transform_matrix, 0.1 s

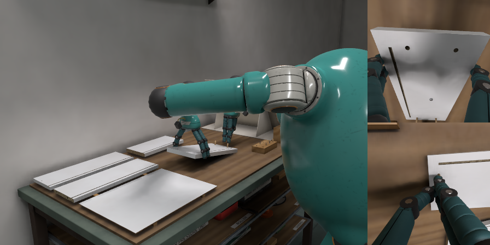R 514 -121 67, -1 20 -98, -11 97 20, 0, tips 0 15 142, 12 17 157, -12 18 157. L 503 128 68, 0 1 -100, 99 12 0, 126, tips 0 78 144, 12 -77 145, -12 -76 145. Base. Camera -387 979 480, 71 -66 -24, -68 -73 -3
right matrix: -0.994 -0.106 -0.010 0.514 -0.106 0.974 0.201 -0.121 -0.011 0.201 -0.979 0.067; gripper: 0.000; thumb: 0.000 0.015 0.142; index: 0.012 0.017 0.157; middle: -0.012 0.018 0.157
left matrix: -0.117 0.993 -0.005 0.503 0.993 0.117 0.007 0.128 0.007 -0.004 -1.000 0.068; gripper: 0.126; thumb: 0.000 0.078 0.144; index: 0.012 -0.077 0.145; middle: -0.012 -0.076 0.145
base: 0.000 0.000 0.000

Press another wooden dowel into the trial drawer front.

right matrix: -0.995 -0.103 -0.008 0.514 -0.103 0.979 0.179 -0.121 -0.010 0.179 -0.984 0.054; thumb: 0.000 0.033 0.125; index: 0.012 0.009 0.155; middle: -0.012 0.014 0.157
left matrix: -0.115 0.993 -0.005 0.504 0.993 0.115 0.006 0.128 0.007 -0.004 -1.000 0.068; gripper: 0.123; thumb: 0.000 0.064 0.149; index: 0.012 -0.068 0.148; middle: -0.012 -0.066 0.149
